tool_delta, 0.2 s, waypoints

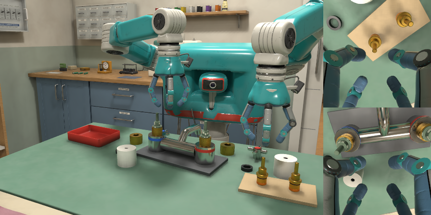R 21 169 794, 1 100 -1, 5 -2 -100, 42, tips 0 -28 123, 28 0 123, 0 28 123, -29 0 123. L 232 212 627, 0 100 0, 94 0 -33, 42, tips 0 28 123, 28 0 123, 0 -28 123, -28 0 123. Base. Camera 338, 0 23 97, 100 0 0

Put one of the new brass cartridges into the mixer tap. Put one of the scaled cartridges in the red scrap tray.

R576530500503499499501t500500500i500500500m500500500r500500500 L500500517500500499499t500499500i500500500m500499500r501500500 B500500500
